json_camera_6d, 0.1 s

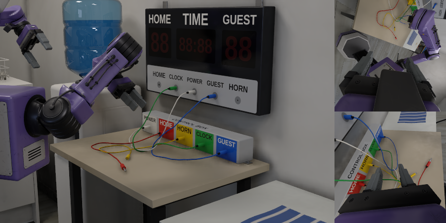R -108 -24 1653, 67 71 -24, -50 19 -84, 46. L -483 -212 1709, 58 78 -24, 60 -61 -52, 94. Camera 1305, 0 -98 -21
{"right": {"position": [-0.108, -0.024, 1.653], "rotation": [0.550, -0.683, -0.480, -0.503, 0.188, -0.844], "gripper": 0.046}, "left": {"position": [-0.483, -0.212, 1.709], "rotation": [0.556, -0.155, 0.817, 0.600, -0.606, -0.523], "gripper": 0.094}}

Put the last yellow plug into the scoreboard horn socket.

{"right": {"position": [-0.127, 0.000, 1.632], "rotation": [0.463, -0.658, -0.594, -0.685, 0.159, -0.711], "gripper": 0.046}, "left": {"position": [-0.482, -0.212, 1.709], "rotation": [0.557, -0.155, 0.816, 0.599, -0.606, -0.523], "gripper": 0.094}}
